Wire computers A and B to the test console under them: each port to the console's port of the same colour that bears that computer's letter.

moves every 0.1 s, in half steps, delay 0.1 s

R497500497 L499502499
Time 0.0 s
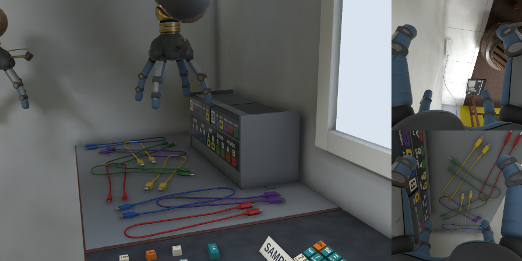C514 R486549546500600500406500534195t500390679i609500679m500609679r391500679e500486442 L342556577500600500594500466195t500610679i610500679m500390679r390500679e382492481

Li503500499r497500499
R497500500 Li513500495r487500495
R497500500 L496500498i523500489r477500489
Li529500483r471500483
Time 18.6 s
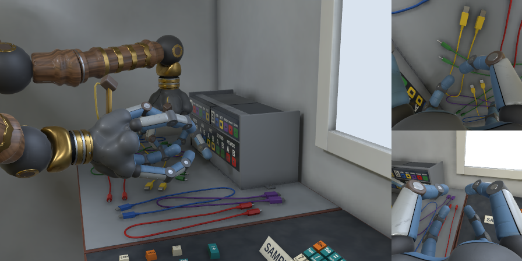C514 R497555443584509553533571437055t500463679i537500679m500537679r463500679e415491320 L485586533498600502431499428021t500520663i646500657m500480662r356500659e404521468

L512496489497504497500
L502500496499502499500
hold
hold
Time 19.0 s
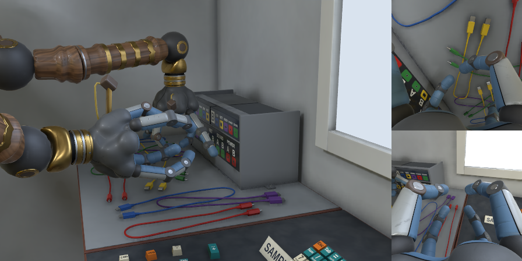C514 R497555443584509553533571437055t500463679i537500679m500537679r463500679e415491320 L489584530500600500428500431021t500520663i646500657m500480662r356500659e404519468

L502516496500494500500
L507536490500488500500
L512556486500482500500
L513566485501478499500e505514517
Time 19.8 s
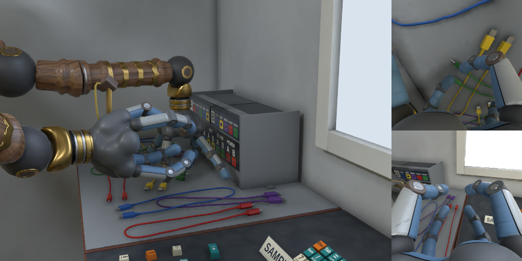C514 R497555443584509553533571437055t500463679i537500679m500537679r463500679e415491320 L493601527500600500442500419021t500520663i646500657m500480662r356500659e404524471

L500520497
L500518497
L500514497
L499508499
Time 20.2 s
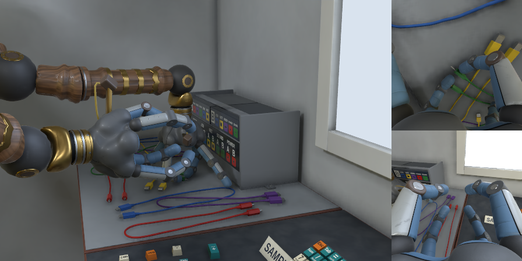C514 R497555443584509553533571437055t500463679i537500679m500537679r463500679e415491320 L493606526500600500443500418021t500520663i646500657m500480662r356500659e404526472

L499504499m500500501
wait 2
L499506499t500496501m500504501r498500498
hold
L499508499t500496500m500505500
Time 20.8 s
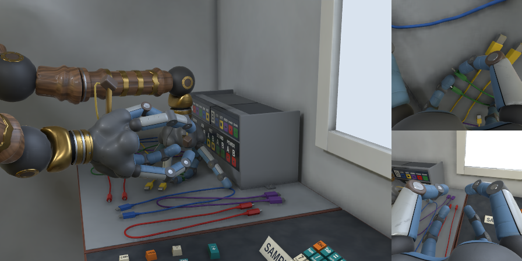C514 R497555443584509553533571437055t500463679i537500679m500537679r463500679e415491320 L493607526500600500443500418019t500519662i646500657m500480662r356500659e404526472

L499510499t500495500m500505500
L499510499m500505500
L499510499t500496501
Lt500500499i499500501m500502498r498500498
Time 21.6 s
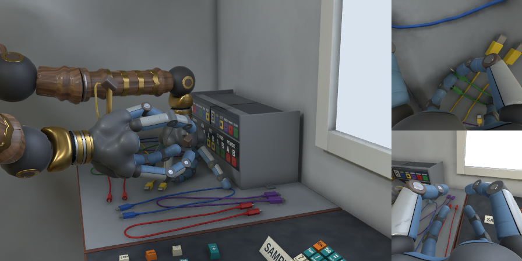C514 R497555443584509553533571437055t500463679i537500679m500537679r463500679e415491320 L493606526500600500443500418006t500513662i642500661m500487661r362500664e404526472

L497470497i495500504e508484500
L499462499t500497498i494500505m500504497r501500500e510478499
L499452499i493500505m500505497r505500503e511476497
L486440505t500496498i493500505r508500505e507478493
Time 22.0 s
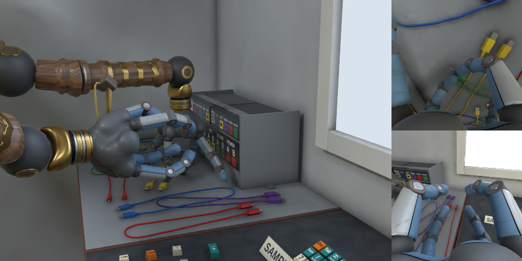C514 R497555443584509553533571437055t500463679i537500679m500537679r463500679e415491320 L493599526500600500443500418005t500512662i635500666m500488661r362500664e404523470

L469430511t500496497m500507496r508500505e502478487
L441436526500494500500t500495497i495500503m500508495r507500504e490488481
L420448535500486500500t500494496i495500503m500509494r506500504e486496480
L421456534501468501500i495500503m500510493r505500503e492490483
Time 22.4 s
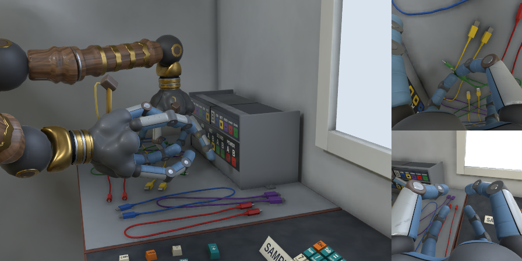C514 R497555443584509553533571437055t500463679i537500679m500537679r463500679e415491320 L486586530501600500445500417005t500512662i629500670m500488662r370500669e402519465

R499502499500498500500 L434460527500450503500t500493495i494500503r505500503
R489504508500494500500 L450466520500438503500m500511492r507500504
R474506519499492501500 L460472516501432504500t500492494i495500503m500512491r506500504
R455506537499486501500 L464472515501432504500i494500503r507500504
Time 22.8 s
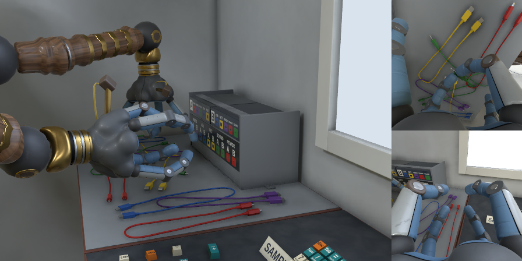C514 R495555445583509556534570438055t500463679i537500679m500537679r463500679e415491320 L471576537501600500482500402004t500511662i622500674m500488662r378500674e399516460

R439508552499478501500e508520509 L466470513501434501500e513468499
R424510565499472501500e501536507 L464470512501434501500e511466497
R414510572499470501500e519526517 L463470511501432501500e511468497
R409512579497468503500e542512529 L464472512501432501500
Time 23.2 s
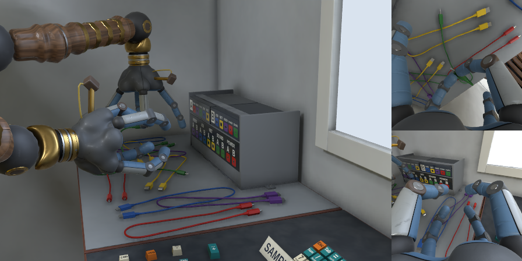C514 R480557458572511568543570443055t500463679i537500679m500537679r463500679e414495320 L463570540500600500533500406004t500511662i617500677m500488662r383500677e399509456

R409514581497466503500 L467470512500434500500
R409512581497466503500 L467470512500434500500
R411512580497466503500 L467470512501434501500
R409512579497468503500 L466472513500434503500
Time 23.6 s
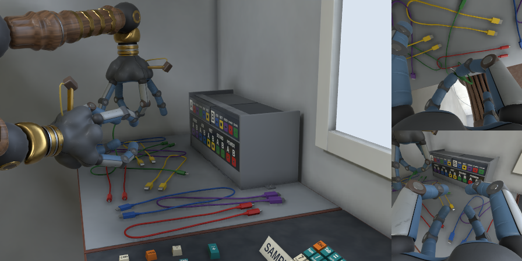C514 R460559477554514583555569453055t500463679i537500679m500537679r463500679e421498325 L456563544501600500575499434004t500511662i617500677m500488662r383500677e399503454

R411512577497468503500 L473478512499438501500
R421510570497470503500 L500502514501452501500
R432510559497474503500 L528526515501470501500e533502537
R452508543499480501500 L537534512501486501500e532502536
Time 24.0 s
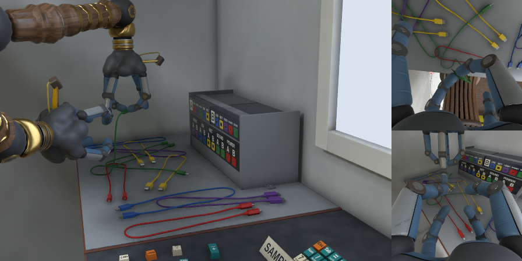C514 R441561494534517593562570465055t500463679i537500679m500537679r463500679e432501335 L454561547500600500595500470004t500511662i617500677m500488662r383500677e401500454

R468506528499486501500 L530528508
R483502511 L514516500
hold
L499500496
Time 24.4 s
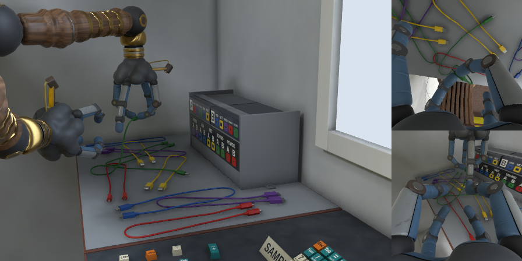C514 R435562500526518595565570469055t500463679i537500679m500537679r463500679e438502342 L459566549499600500596501473004t500511662i617500677m500488662r383500677e404501458

hold
hold
hold
hold
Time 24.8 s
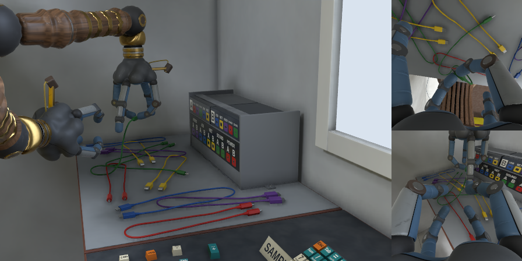C514 R435562500526518595565570469055t500463679i537500679m500537679r463500679e438501342 L459566549499600500596501473004t500511662i617500677m500488662r383500677e404501458

R502502496 L500500497
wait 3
L499502499
hold
R507498499 Lt500493495i499500500m500511492r501500500
R518492502 Lt500494495
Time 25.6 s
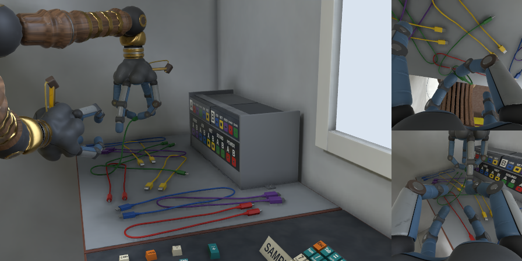C514 R436562500526518595565570469055t500463679i537500679m500537679r463500679e438501341 L459566549499600500596501473004t500511662i617500677m500488662r383500677e404501458

R537482506501500499500 Lm500510493r501500500
R551476512 L500500497
R553478538 Lt500494496
R542486570
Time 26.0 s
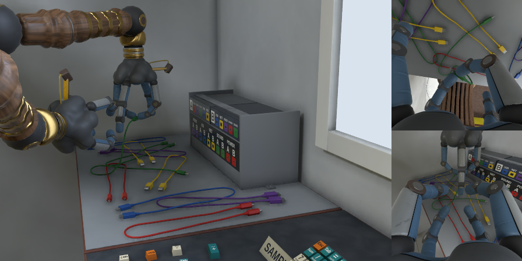C514 R444557503526517595565570469055t500463679i537500679m500537679r463500679e440498343 L459566549500600500596501473004t500511662i616500677m500488662r385500677e404501458

R539496604
R537500625t500501500i499500500m500499500r501500500
R529504611t500505500i496500500m500495500r505500500
R518508577t500505500
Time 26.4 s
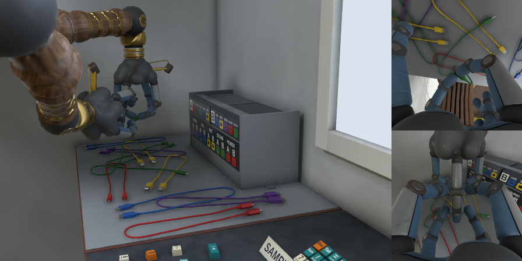C514 R453556527526517595565570470054t500464679i537500679m500537679r463500679e455498364 L460566549499600500596501473004t500511662i616500677m500488662r385500677e404501458

R510518543t500505500i495500500m500495500r505500500
R505530526t500505500i495500500m500495500r505500500
R504532518t500505500i495500500m500495500r505500500
R503530514t500505500i495500500m500495500r505500500
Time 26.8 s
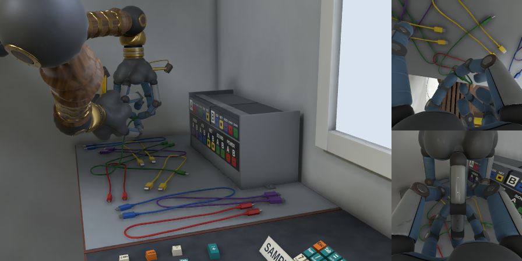C514 R456561537526517595565570469040t500471679i531500679m500531679r469500679e460502377 L459566549500600501596501473004t500511662i616500677m500488662r385500677e403501458

R504522510t500505500i495500500m500495500r505500500
R501514507t500505500i495500500m500495500r505500500
R501506501t500505500i495500500m500495500r505500500
Rt500505500i495500500m500494500r505500500 L497498497
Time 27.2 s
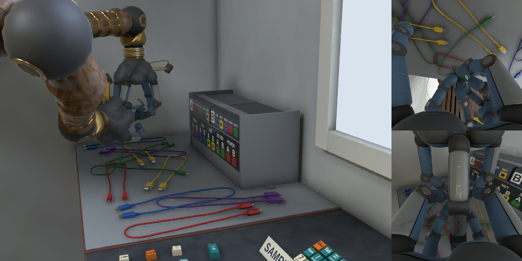C514 R456565540526517595565570469028t500477679i525500679m500525679r475500679e460506380 L459566549499600500596501473004t500511662i616500677m500488662r385500677e404501458

R500498497t500505500i495500500m500494500r506500500
Rt500505500i495500500m500494500r506500500 L500498497
R499498499t500505500i494500500m500494500r506500500 L500498497
R500498500t500505500i494500500m500494500r506500500
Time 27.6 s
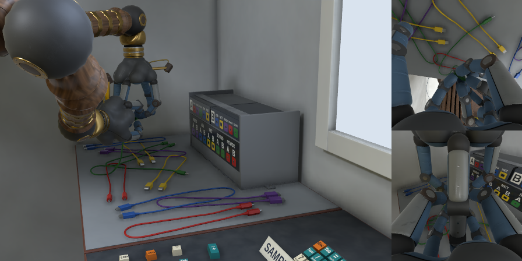C514 R457564540526517595565570469015t500483679i520500679m500518679r481500679e460506381 L459565549500600500596501473004t500511662i616500677m500488662r385500677e404501458

R500498500t500505500i494500500m500494500r506500500 L497498497
R500498500t500505499i494500499m500493499r507500499 Lt500495496m500508494
R501498501t500502499i494500499m500493499r507500499 L500498497t500498498m500504497
Rt500500499i496500499m500498499r505500499 L500498497t500501500m499500500
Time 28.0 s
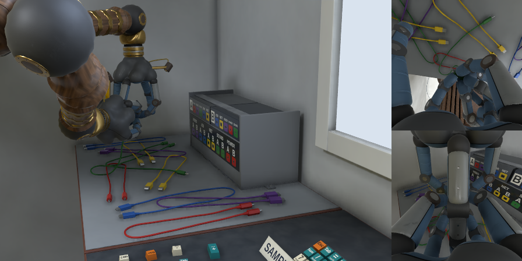C514 R457564541526517595565570469005t500488679i514500680m500513680r487500680e460505381 L459565549500600501596501473004t500511662i616500677m500488662r385500677e404501458

R500500500t500505498i493500497m500492496r507500496 L499498496m500499500
R500498500t500510496i488500493m500487492r513500492 L499498496t500502500m499498500
R499498499t500512494i484500490m500482489r517500489 L499498496t500502500m500497500
Rt500511494 L497498497t500505500i506500497m500495500r494500497
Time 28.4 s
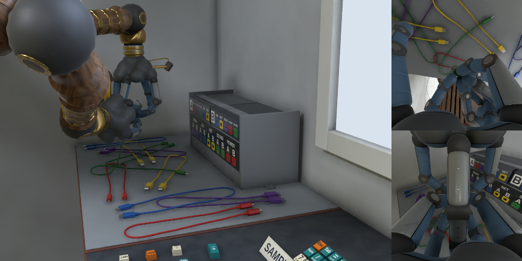C514 R457563541526517595565570469002t500490679i511500679m500511680r489500679e461505382 L459564549500600500596501473007t500513663i616500677m500486662r385500677e404500458

R499500496i485500491 L500490503t500506500i518500491m500494500r482500491
R500500497 L503478509t500505500i520500488r480500489
L504468516i518500488r481500488
L504458521i513500490r487500490
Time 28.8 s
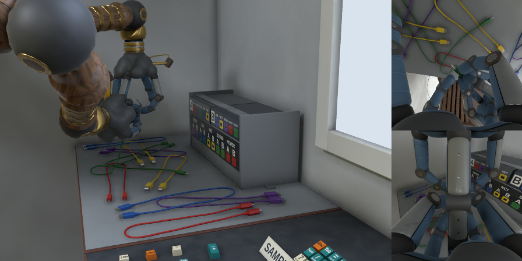C514 R457563542526517595565570469001t500490679i511500678m500511679r490500679e461504382 L460561551499600500596501473019t500519663i633500668m500480662r367500668e405499459

L508444526i510500493r491500492
L508432531i506500495r492500492
L495420535r495500496e543448548
L477412536i502500498e537444542
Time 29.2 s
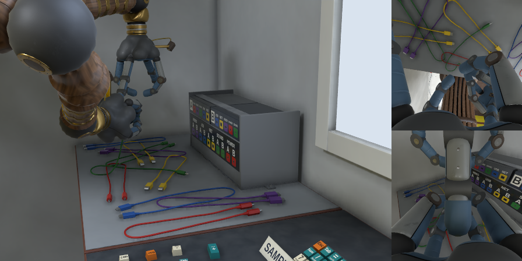C514 R457563542526517595565570469001t500490679i511500678m500511679r490500679e461504382 L461548558500600500596501473020t500520663i644500659m500480662r359500662e410494463

L464418532r495500496e529432533
L457434525500500500500r498500498e522424526
Re509496524 L461450515e518442524
L472466508r499500499e516468526
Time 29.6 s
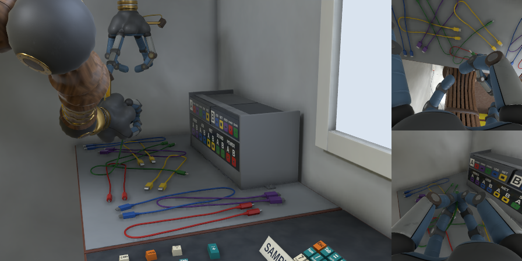C514 R457563542526517595565570469001t500490679i511500678m500511679r490500679e461504382 L454531565501600500596499473020t500520663i644500659m500480662r355500659e413479466

L486482503e516486526
Lr497500497e516496526
hold
hold
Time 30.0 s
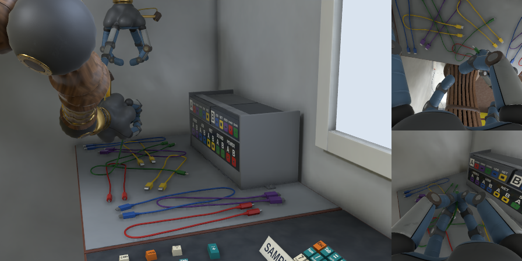C514 R457563542526517595565570469001t500490679i511500678m500511679r490500679e461505382 L451528566500600500596500473020t500520663i644500659m500480662r356500659e413475467

hold
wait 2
R497500497 L499500496
hold
hold
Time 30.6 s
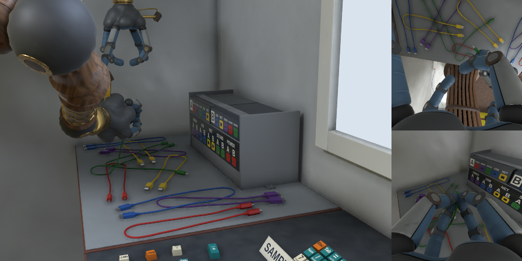C514 R457563542526517595565570469001t500490679i511500678m500511679r490500679e461505382 L451528566500600500596500473020t500520663i644500659m500480662r356500660e413475466

R507502482500508500500 L506494483
R515504466500520500500 L516486468500504500500e501466504
R525504445499532501500 L531478448500518500500e493442496
R534506429499544501500 L538476439500532500500e492452494
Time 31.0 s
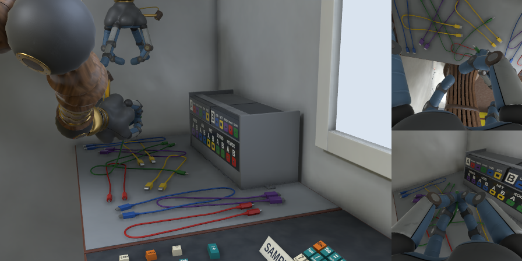C514 R459563538533518593563570465001t500490679i511500678m500511679r490500679e460505381 L453526563500600500596500472020t500520663i644500659m500480662r356500660e412472464

R546508412499558501500 L535482441500548500500
R554510401497566503500 L529490453500560500500
R557512395497570503500 L525496462500566500500e503486506
R560510398496570501500 L519500468500568500500e503484506
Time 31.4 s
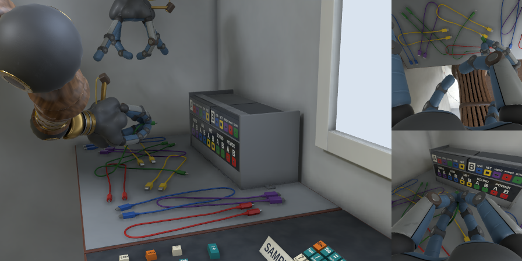C514 R469564520566520573543570443001t500490679i511500678m500511679r490500679e457511376 L461522551499600500581501441020t500520663i644500659m500480662r356500660e407466459

R567510417496562501500 L518500469499568499500e504488507
R576512441499550501500 L518502469499568499500e504488507
R583512476500532500500 L518502469500568500500e505488509
R585510505500516500500 L518500469500566500500e505488509
